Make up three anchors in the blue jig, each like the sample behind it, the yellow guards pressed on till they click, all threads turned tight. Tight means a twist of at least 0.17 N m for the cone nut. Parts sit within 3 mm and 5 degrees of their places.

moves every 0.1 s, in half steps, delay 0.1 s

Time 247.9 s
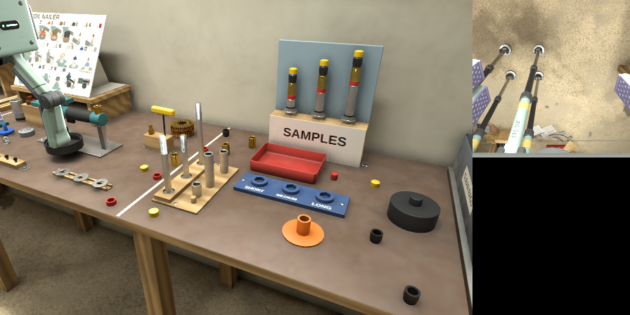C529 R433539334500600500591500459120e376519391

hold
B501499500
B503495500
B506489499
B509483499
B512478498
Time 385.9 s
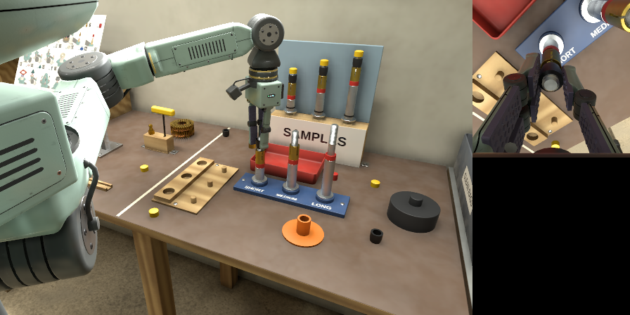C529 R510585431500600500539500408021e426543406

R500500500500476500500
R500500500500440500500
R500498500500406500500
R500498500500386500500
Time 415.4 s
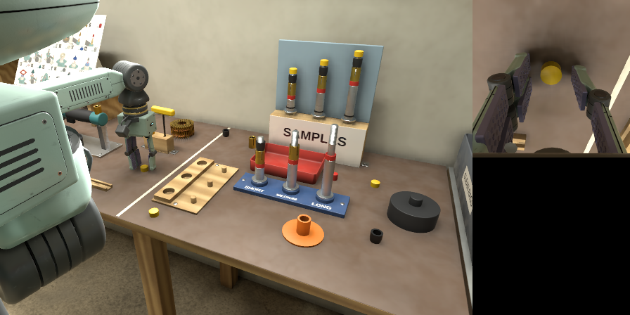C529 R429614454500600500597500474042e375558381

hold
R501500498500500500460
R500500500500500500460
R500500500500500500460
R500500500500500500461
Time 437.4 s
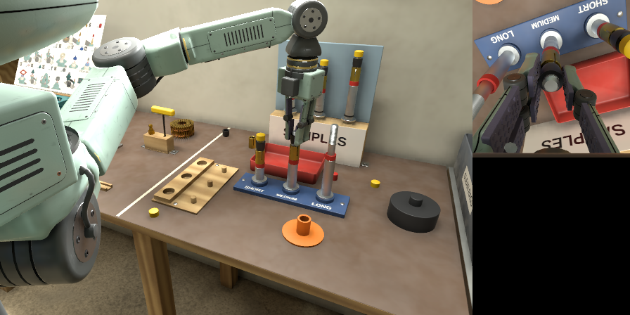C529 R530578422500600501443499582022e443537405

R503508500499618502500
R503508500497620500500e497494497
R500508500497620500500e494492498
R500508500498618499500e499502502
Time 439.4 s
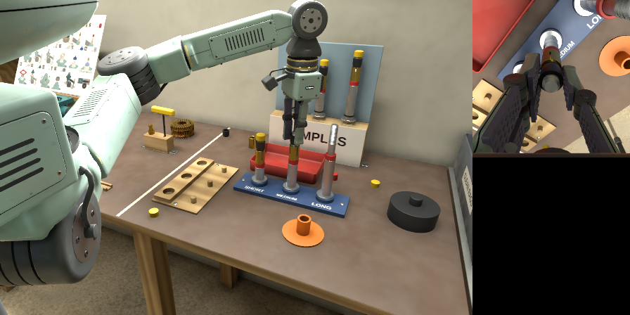C529 R530578422500600500529501404022e444541406

R500500500500476500500
R500498500500440500500
R500498500500404500500
R500500500500386500500
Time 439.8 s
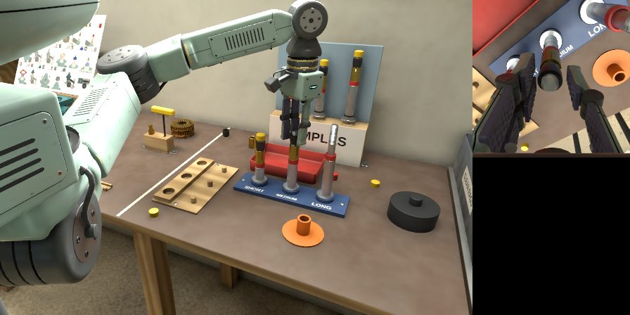C529 R530578422500600500563500422032e444540406

R500500500500382500500
R500500500501380498500
R500500500501382498500
R500500500500384500500
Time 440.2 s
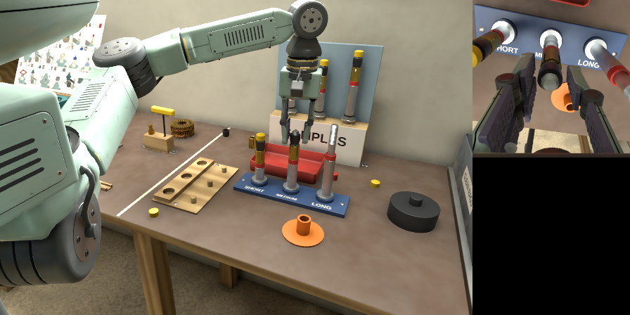C529 R530578422500600501600500494032e443536405

R500500500500380500500e498470490
R500500500500380500500
R500498500501380498500
R500500500501380498500
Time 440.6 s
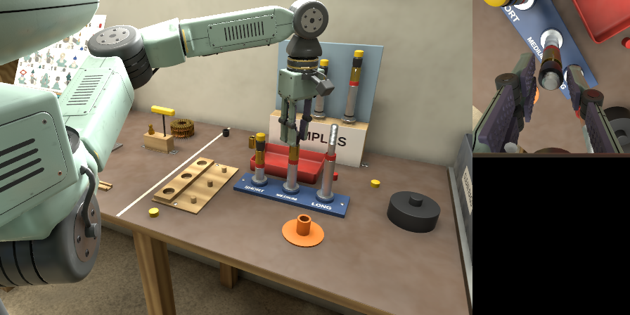C529 R530578422500600500572500570032e443530403

R500500500500380500500
R500500500500382500500e498490496
R500500500500384500500e500500500
R500500500500384500500
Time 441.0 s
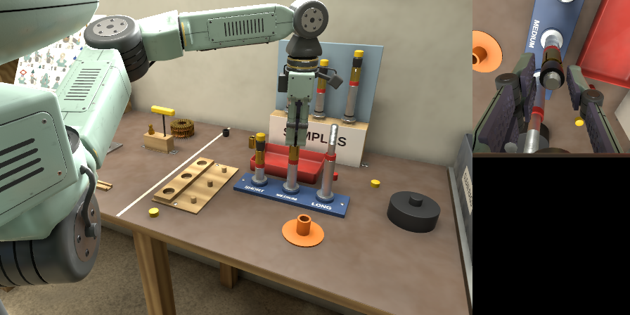C529 R530578422500600500496500600032e443528402

R500500500500382500500e499504502
R500498500503380500500
R500502500500382500500e500500500
R500500500500384500500e500506503
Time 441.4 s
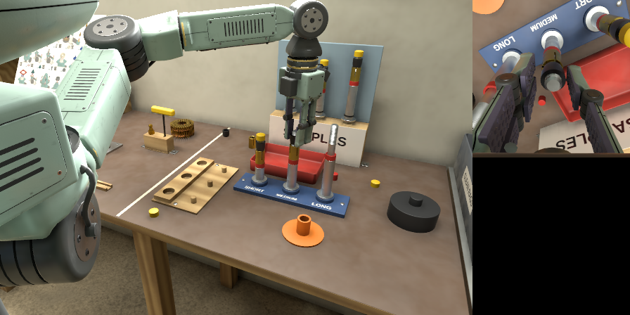C529 R530578422500600500423500564032e443527402

R500500500500382500500
R500500500502380501500e500502500
R500500500502382501500e499506502
R500502500501384498500
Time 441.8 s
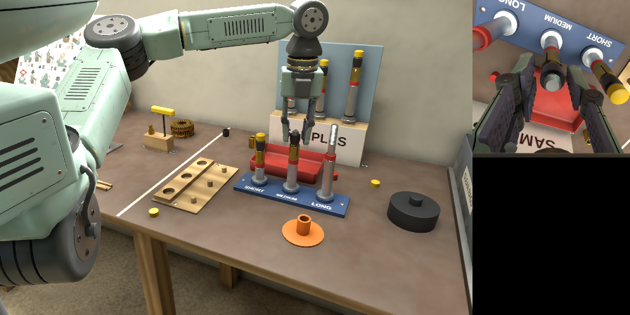C529 R530578422500600500401500485032e443528402

R500500500501384498500e498496499
R498498499500382500500e500502500
R500500500500382500500
R500500500500382500500
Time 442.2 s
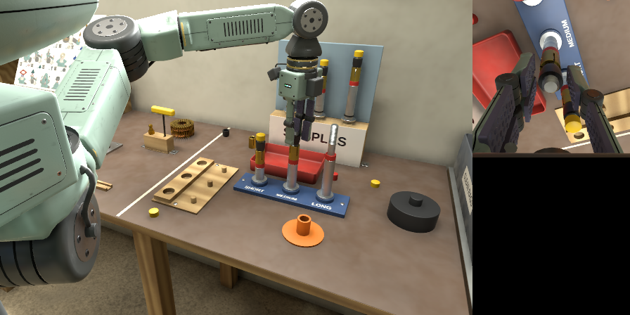C529 R530578422500600500443500418032e442527402

R500500500500388500500
R500500500500428500500
R502500501500470500500
hold
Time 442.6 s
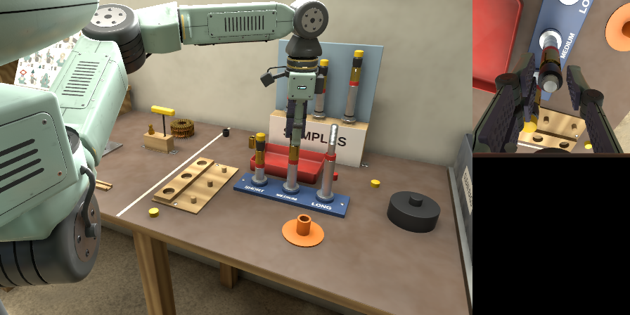C529 R530578422500600500493500400032e443523400

hold
R498500499500510500468
R500500500500524500500
R500500500500562500500
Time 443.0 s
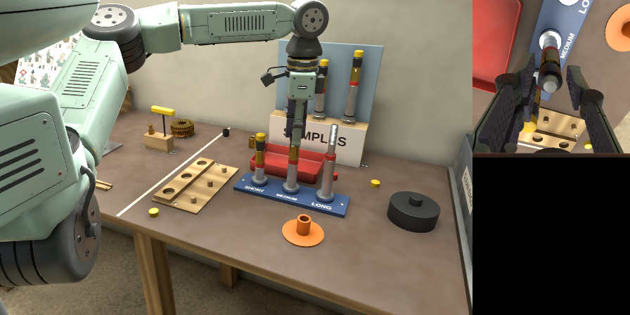C529 R530578422500600500486500401029e443523400

R500500500500602500500
R500502500500624500500
R500502500500628500500e500536516
R500504500500626500500
